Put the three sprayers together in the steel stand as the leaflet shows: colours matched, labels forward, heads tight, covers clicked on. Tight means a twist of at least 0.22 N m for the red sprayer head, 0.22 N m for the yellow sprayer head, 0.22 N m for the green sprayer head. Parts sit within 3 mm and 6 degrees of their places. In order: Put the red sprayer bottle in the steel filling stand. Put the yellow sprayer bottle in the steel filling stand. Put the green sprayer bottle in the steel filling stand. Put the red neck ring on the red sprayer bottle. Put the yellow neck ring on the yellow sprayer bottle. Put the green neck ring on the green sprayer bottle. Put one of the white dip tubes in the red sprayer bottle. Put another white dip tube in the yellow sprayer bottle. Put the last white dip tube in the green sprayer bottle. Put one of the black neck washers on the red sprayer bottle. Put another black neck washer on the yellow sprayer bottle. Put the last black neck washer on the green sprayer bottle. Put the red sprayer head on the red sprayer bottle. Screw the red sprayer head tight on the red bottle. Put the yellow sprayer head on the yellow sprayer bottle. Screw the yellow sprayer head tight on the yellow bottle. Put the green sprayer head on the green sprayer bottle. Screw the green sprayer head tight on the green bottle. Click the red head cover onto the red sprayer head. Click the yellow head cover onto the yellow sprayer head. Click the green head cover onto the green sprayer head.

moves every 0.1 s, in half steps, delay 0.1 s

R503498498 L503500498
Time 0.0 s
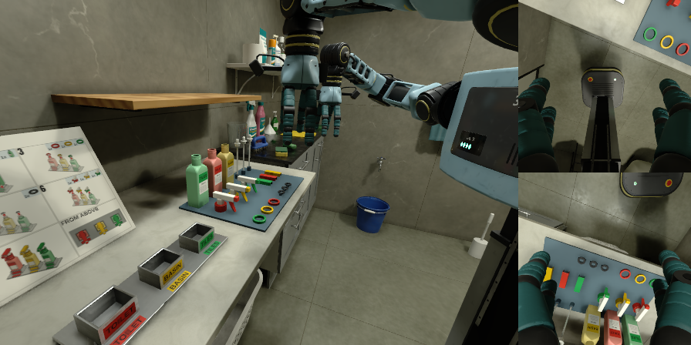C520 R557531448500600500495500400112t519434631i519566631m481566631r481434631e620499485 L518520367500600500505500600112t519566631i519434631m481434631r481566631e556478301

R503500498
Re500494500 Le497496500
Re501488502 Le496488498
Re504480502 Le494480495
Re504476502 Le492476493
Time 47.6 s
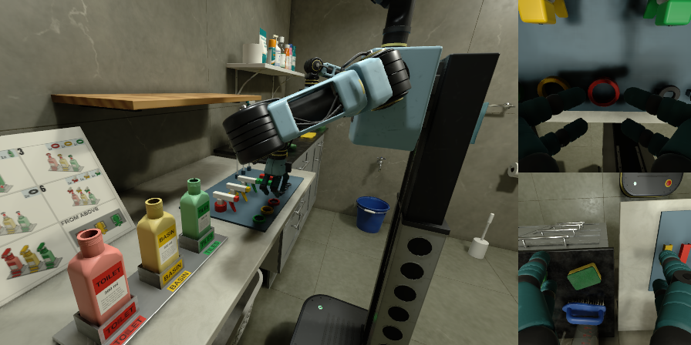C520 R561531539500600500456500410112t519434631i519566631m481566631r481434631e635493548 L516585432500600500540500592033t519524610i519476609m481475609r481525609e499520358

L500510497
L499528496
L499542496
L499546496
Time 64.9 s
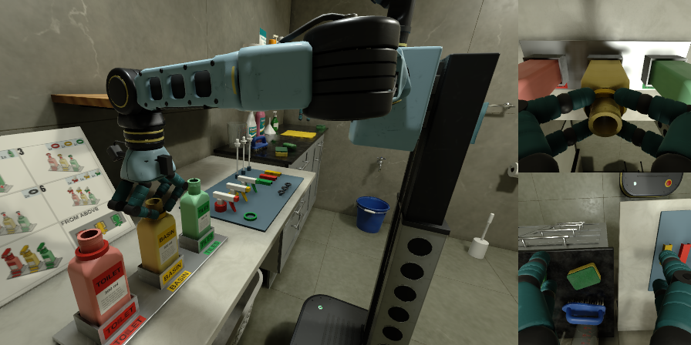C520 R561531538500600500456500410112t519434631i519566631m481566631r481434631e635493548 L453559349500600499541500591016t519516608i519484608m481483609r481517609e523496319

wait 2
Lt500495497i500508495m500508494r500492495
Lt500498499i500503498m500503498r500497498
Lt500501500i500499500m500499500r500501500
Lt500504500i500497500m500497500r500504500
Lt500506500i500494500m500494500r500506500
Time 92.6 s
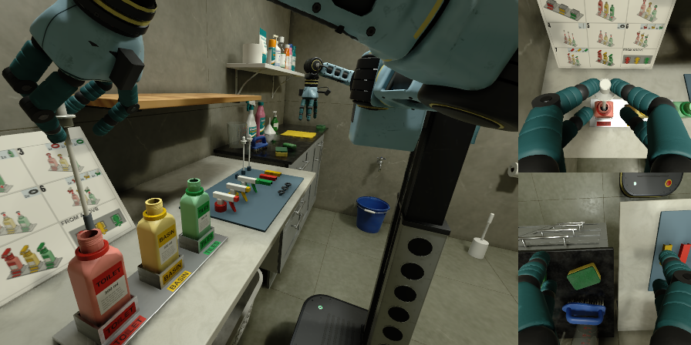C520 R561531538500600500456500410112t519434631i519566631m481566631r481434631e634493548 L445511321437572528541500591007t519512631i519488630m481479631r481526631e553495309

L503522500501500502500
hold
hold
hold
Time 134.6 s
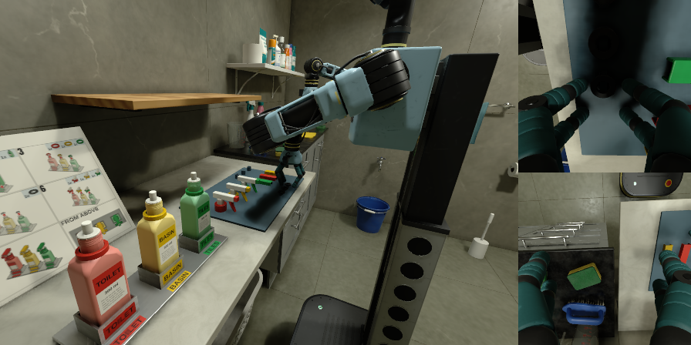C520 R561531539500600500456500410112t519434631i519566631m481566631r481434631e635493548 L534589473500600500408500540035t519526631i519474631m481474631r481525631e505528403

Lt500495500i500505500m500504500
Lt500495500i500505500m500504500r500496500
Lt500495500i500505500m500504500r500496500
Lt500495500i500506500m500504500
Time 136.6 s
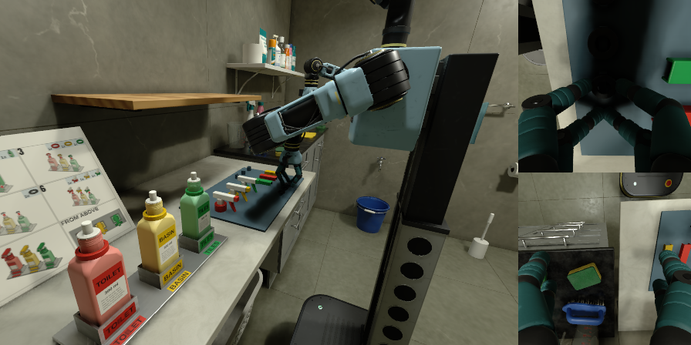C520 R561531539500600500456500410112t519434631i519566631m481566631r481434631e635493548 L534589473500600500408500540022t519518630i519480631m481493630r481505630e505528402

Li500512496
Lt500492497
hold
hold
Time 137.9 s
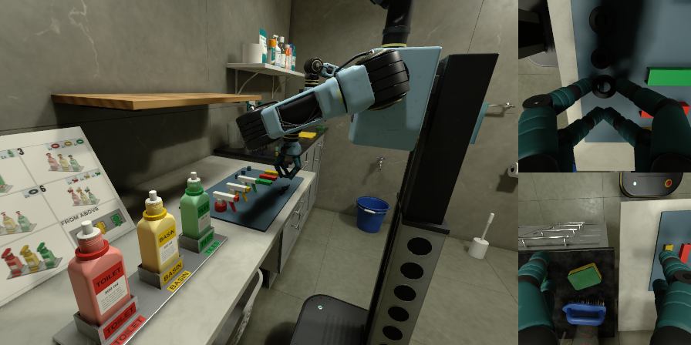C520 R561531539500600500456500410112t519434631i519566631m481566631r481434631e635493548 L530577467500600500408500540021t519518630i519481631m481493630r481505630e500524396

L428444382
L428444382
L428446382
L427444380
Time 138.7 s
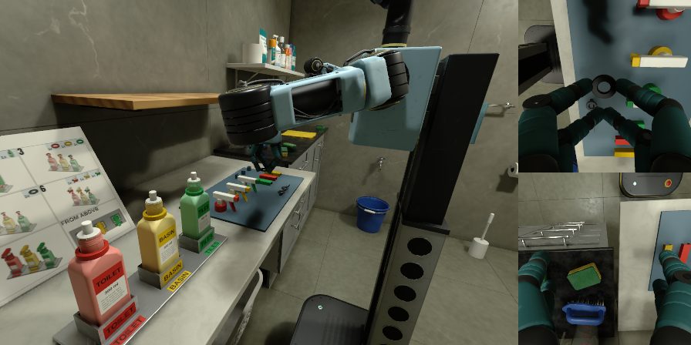C520 R561531539500600500456500410112t519434631i519566631m481566631r481434631e635493548 L507559429500600501408500540021t519518630i519481631m481493630r481505630e497511353

L428444382
L428444382
L428444382
L427446380
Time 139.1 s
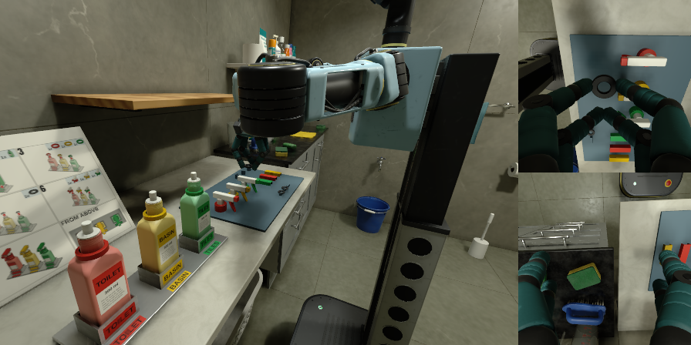C520 R561531539500600500456500410112t519434631i519566631m481566631r481434631e635493548 L495550410500600501408500540021t519518630i519481631m481493630r481505630e506503335

L426448378
L427456377
L426468376
L425482374
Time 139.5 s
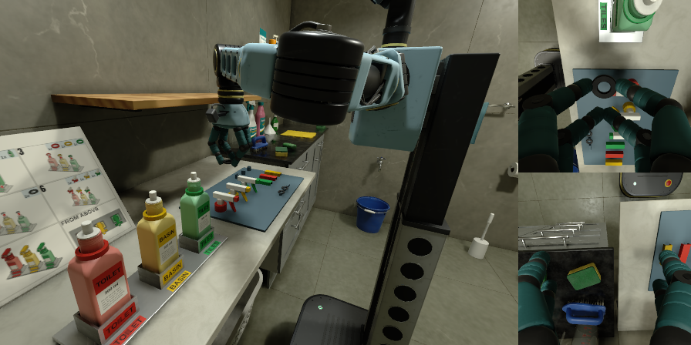C520 R561531538500600500456500410112t519434631i519566631m481566631r481434631e635493548 L483542391500600501408500540021t519518630i519481631m481493630r481505630e517497323

L424492372
L423498371
L423500371
L421502372
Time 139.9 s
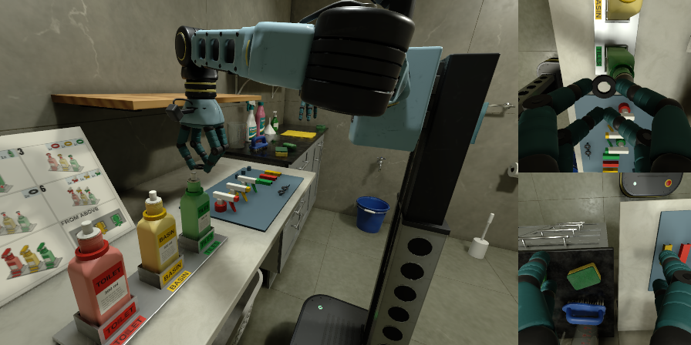C520 R561531538500600500456500410112t519434631i519566631m481566631r481434631e635493548 L470540371501600501409500540021t519518630i519481631m481493630r481505630e525494318

L421502372
L424502372
L424502372
L431502382
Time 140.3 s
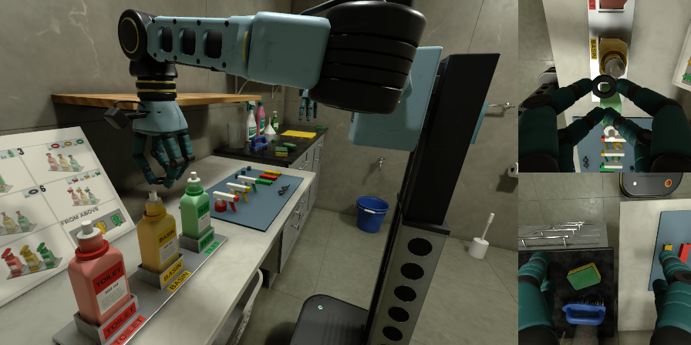C520 R561531538500600500456500410112t519434631i519566631m481566631r481434631e635493548 L457540351501600501408501540021t519518630i519481631m481493630r481505630e525494317

L440502398
L456502426
L475502456
hold
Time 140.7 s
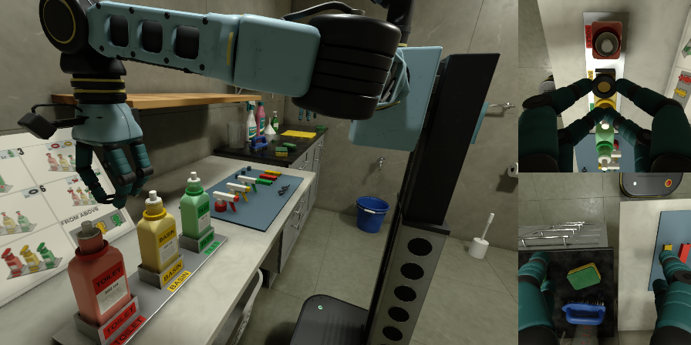C520 R561531538500600500456500410112t519434631i519566631m481566631r481434631e635493548 L447540334501600501409501540021t519518630i519481631m481493630r481505630e521495320

hold
hold
hold
hold
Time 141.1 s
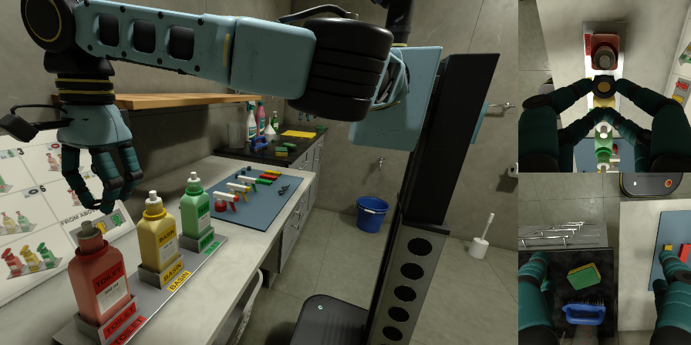C520 R561531538500600500456500410112t519434631i519566631m481566631r481434631e635493548 L445540331500600500408500540021t519518630i519481631m481493630r481505630e521496321

hold
L501498502
L502498503
hold
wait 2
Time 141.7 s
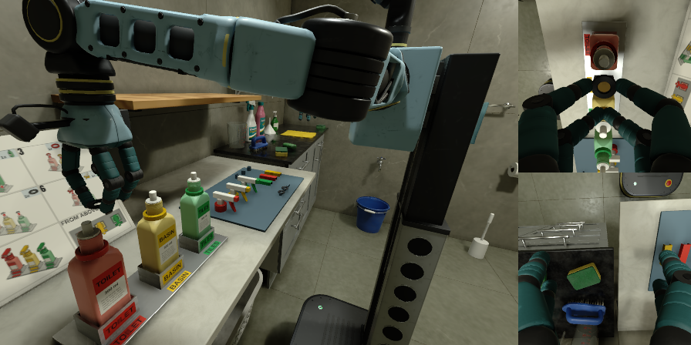C520 R561531538500600500456500410112t519434631i519566631m481566631r481434631e635493548 L445540331500600500408500540021t519518630i519481631m481493630r481505630e520496321

hold
L496506481
L490514465
L490522465
L493528478
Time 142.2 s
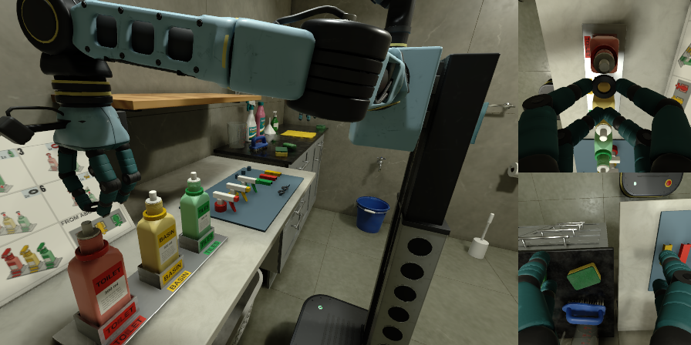C520 R561531538500600500456500410112t519434631i519566631m481566631r481434631e635493548 L445541329500600500408500540021t519518630i519481631m481493630r481505630e520496321

L499530488500500500500
L502530496
L503522498
L503512500
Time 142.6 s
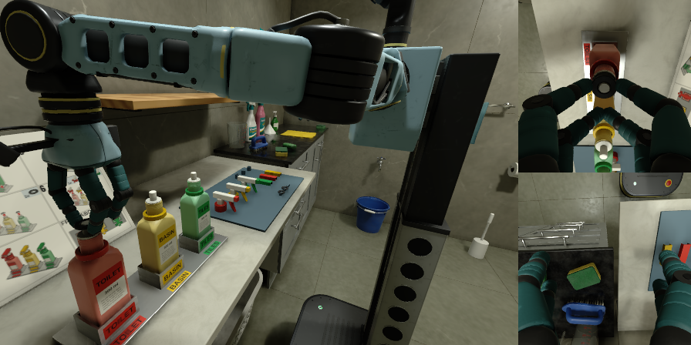C520 R561531538500600500456500410112t519434631i519566631m481566631r481434631e635493548 L443546326501600500409500540021t519518630i519481631m481493630r481505630e519497321

hold
hold
hold
Lt500497499i500507498m500506498r500495498
Lt500501500i500501500m500501500r500501500
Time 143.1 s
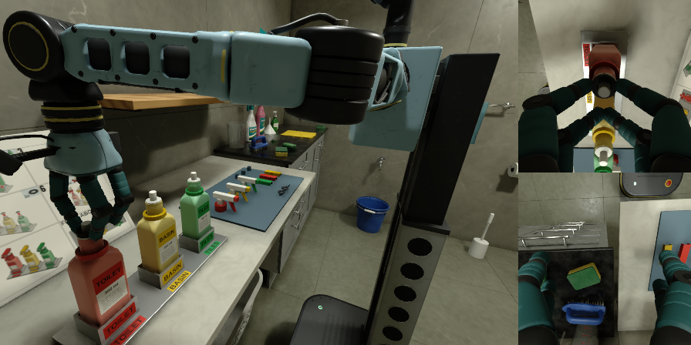C520 R561531538500600500456500410112t519434631i519566631m481566631r481434631e635493548 L443548326501600500408500540021t519518630i519481631m481493630r481505630e520497321

Lt500502500i500498500m500498500r500502500
Lt500504500i500496500m500496500r500504500
Lt500509500i500490500m500485500r500514500
Lm500484500r500517501
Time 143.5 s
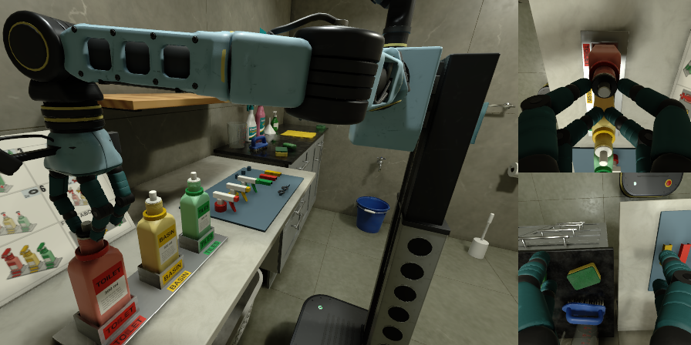C520 R561531538500600500456500410112t519434631i519566631m481566631r481434631e635493548 L443548326501600500408500540028t519521630i519478631m481491630r481508630e520497321

Lt500503500i500497500r500515501
Lt500499500i500501500m500492500
Li500503500
Lr500502500
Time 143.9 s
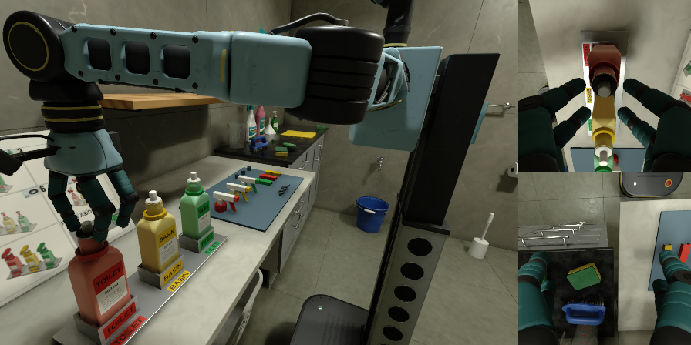C520 R561531538500600500456500410112t519434631i519566631m481566631r481434631e635493548 L443548326501600500408500540038t519526631i519473631m481476631r481524631e520497321

hold
Lr500501500
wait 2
L503470500
L508446507
L526438536
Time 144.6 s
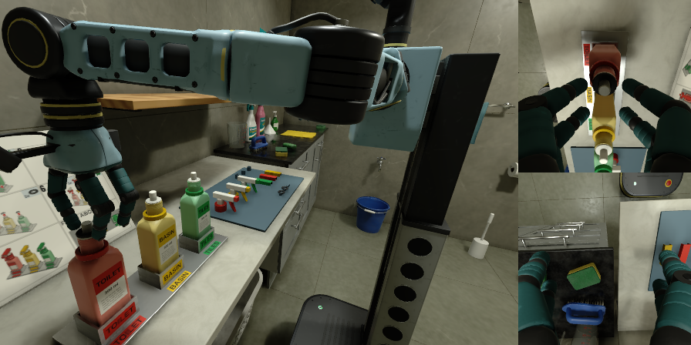C520 R561531538500600500456500410112t519434631i519566631m481566631r481434631e635493548 L443546326500600500408500540035t519526631i519474631m481475631r481525631e519497321

L549452571
L568470599
L577484615
L581492621
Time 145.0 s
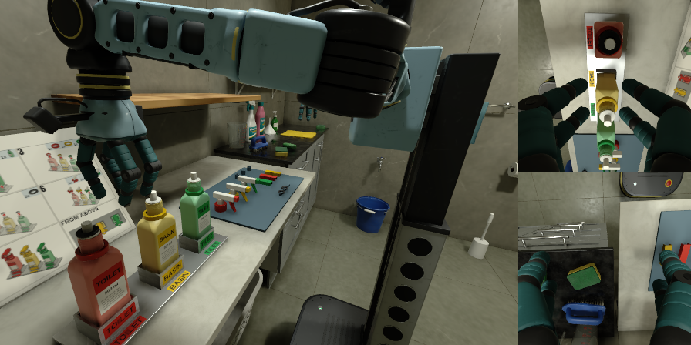C520 R561531538500600500456500410112t519434631i519566631m481566631r481434631e635493548 L450539337500600500408500540035t519526631i519474631m481475631r481525631e523495319

L581496624
L582498626
L584496625
L584496625
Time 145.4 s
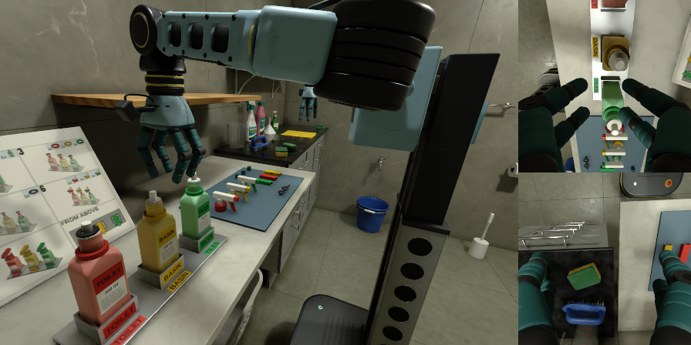C520 R561531538500600500456500410112t519434631i519566631m481566631r481434631e635493548 L463538357499600499408500540035t519526631i519474631m481475631r481525631e527493317

L583498623
L583502623
L581510624
L580522623
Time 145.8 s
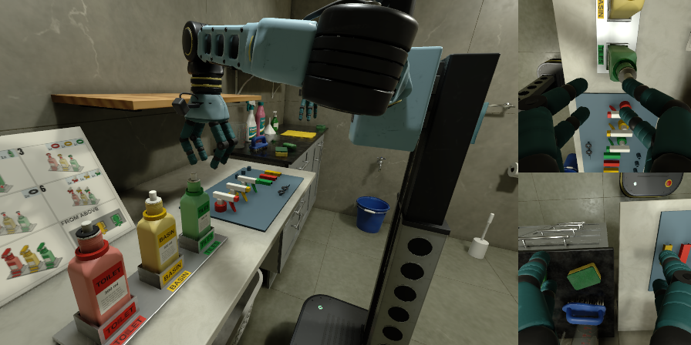C520 R561531538500600500456500410112t519434631i519566631m481566631r481434631e635493548 L476538377499600499408500540035t519526631i519474631m481475631r481525631e524494318

L579536618e442528543
L578548617
L575556613
L575560613
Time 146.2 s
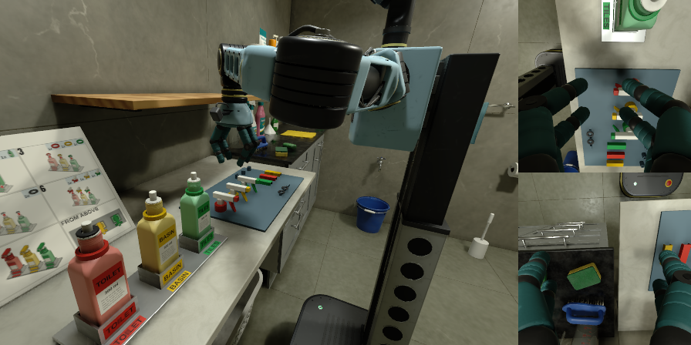C520 R561531539500600500456500410112t519434631i519566631m481566631r481434631e635493548 L488543396500600499408500540035t519526631i519474631m481475631r481525631e515499325

L574562612
L574564612
L576564610
L575564609
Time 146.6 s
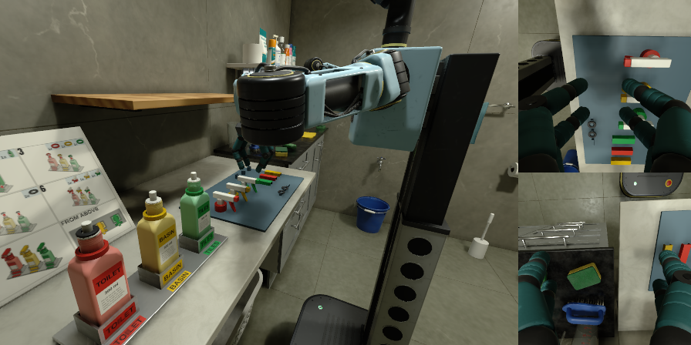C520 R561531539500600500456500410112t519434631i519566631m481566631r481434631e635493548 L499554415500600499408501540035t519526631i519474631m481475631r481525631e505507337

L575564609
L573564610
L573564610
L573564610
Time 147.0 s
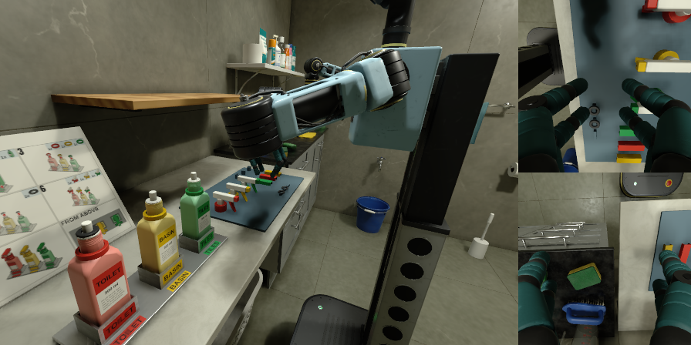C520 R561531539500600500456500410112t519434631i519566631m481566631r481434631e635493548 L511564433501600499408501540035t519526631i519474631m481475631r481525631e498517356

L575562609
L575562609
L572562606
L563554593
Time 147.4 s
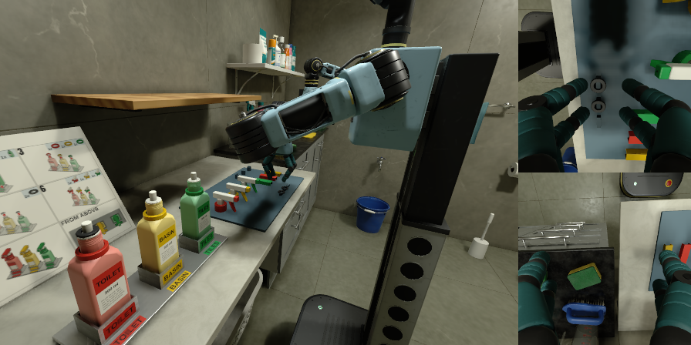C520 R561531539500600500456500410112t519434631i519566631m481566631r481434631e635493548 L522574451501600499408501540035t519526631i519474631m481475631r481525631e498525376

L553544575
L534528547
hold
hold
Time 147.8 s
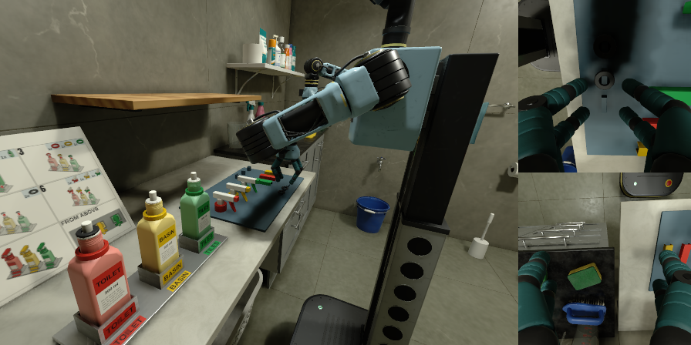C520 R561531539500600500456500410112t519434631i519566631m481566631r481434631e635493548 L530581463500600499408501540035t519526631i519474631m481475631r481525631e502530391

L502502499501500502500
hold
hold
L498516501
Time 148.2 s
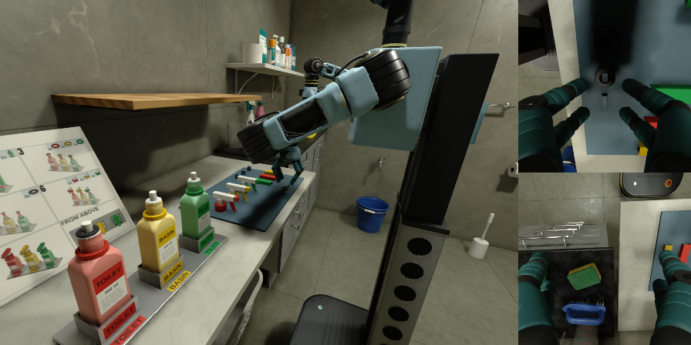C520 R561531539500600500456500410112t519434631i519566631m481566631r481434631e635493548 L530582463500600500408500540035t519526631i519474631m481475631r481525631e503531392

L498532501
L498540501
L500538500
hold
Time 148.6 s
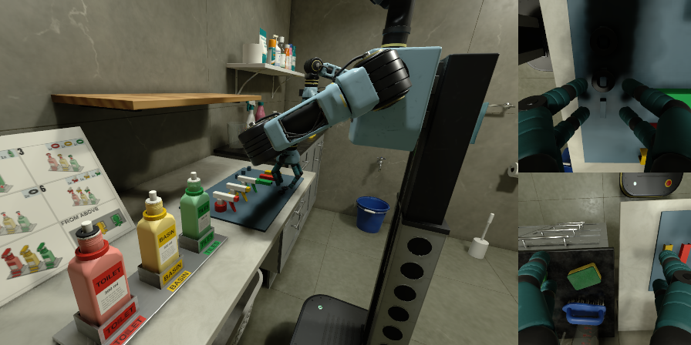C520 R561531539500600500456500410112t519434631i519566631m481566631r481434631e635493548 L530587464500600500408500540035t519526631i519474631m481475631r481525631e503532392

L502512499
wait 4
L500500497
hold
Lr500501500
hold
hold
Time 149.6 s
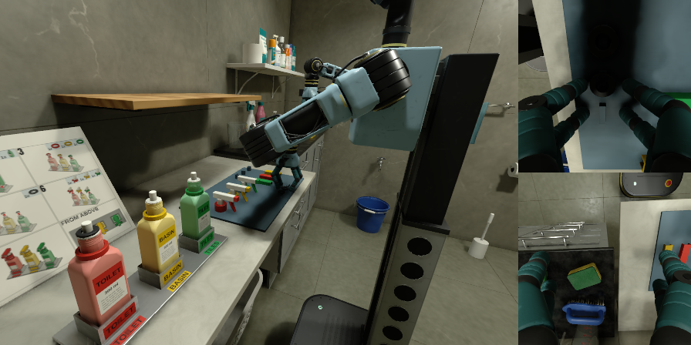C520 R561531539500600500456500410112t519434631i519566631m481566631r481434631e635493548 L530589464500600500408500540035t519526631i519475631m481475631r481525631e504533392

Lt500496500i500505500m500504500r500495500
L499500496
Lt500496500m500504500
Lt500496500i500505500m500504500r500495500
L502502496t500496500i500505500m500504500r500495500
Lt500496500i500505500m500504500r500495500
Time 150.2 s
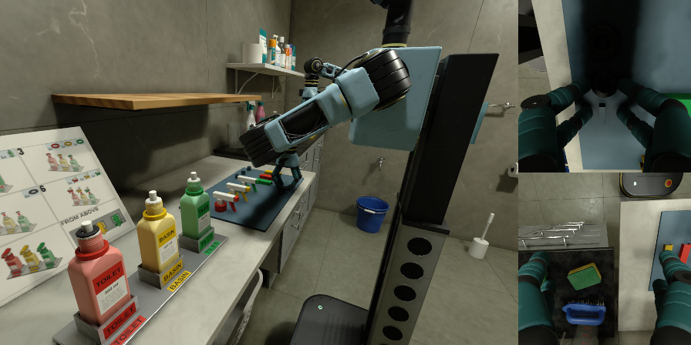C520 R561531539500600500456500410112t519434631i519566631m481566631r481434631e635493548 L530589464500600500408500540026t519521631i519479631m481479631r481522631e504533392

Lt500501501i500501500m500504501r500494500
Lm500504501r500494500
L500502497t500501500i500499500m500504500r500494500
Lm500506500r500494500
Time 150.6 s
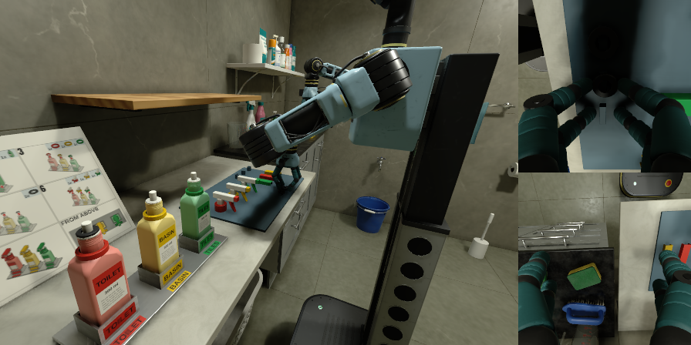C520 R561531539500600500456500410112t519434631i519566631m481566631r481434631e635493548 L530589464500600500408500540025t519521632i519480631m481483631r481519632e504533392

Lr500493499
Lm500505500r500493499
Lm500500499r500492499
Lr500492499
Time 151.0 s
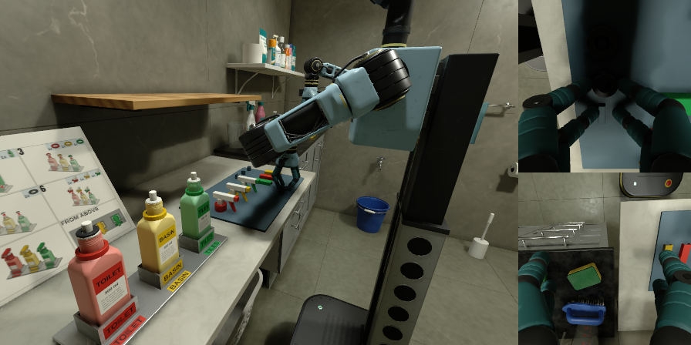C520 R561531539500600500456500410112t519434631i519566631m481566631r481434631e635493548 L530589464499600500408499540026t519521631i519479631m481487632r481516632e504533391

Lr500494500
Lr500494500
Lr500493499
Lt500499500i500502500r500496499
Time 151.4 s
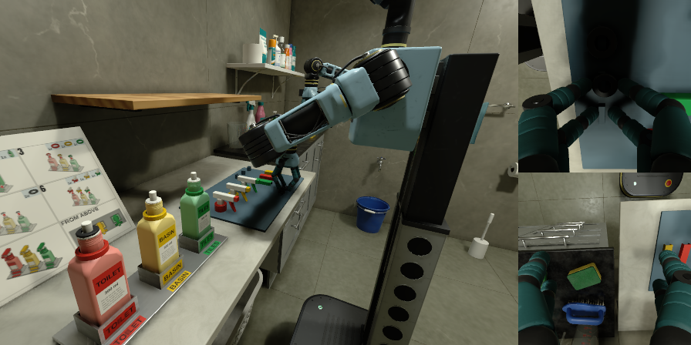C520 R561531539500600500456500410112t519434631i519566631m481566631r481434631e635493548 L530589464500600500408499540026t519521631i519479631m481485631r481511632e504533391

Lt500496499i500507498m500506498r500492496
Lt500492498i500512496m500511496r500487494
Lt500491497i500514495m500513495r500485493
Lr500489495
Lm500510496
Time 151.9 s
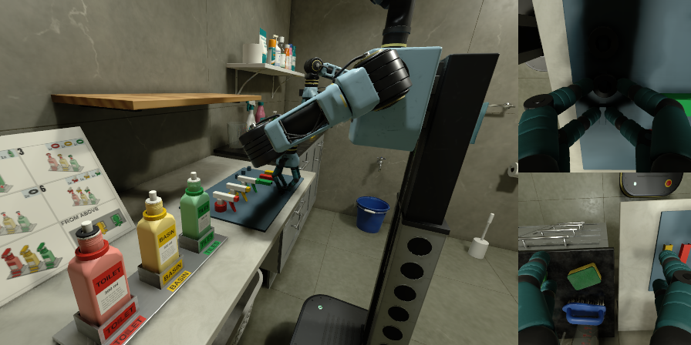C520 R561531539500600500456500410112t519434631i519566631m481566631r481434631e635493548 L530589464500600500408500540022t519519631i519481631m481488630r481508631e504533392

hold
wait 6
L500486497
L498460494
L486434478
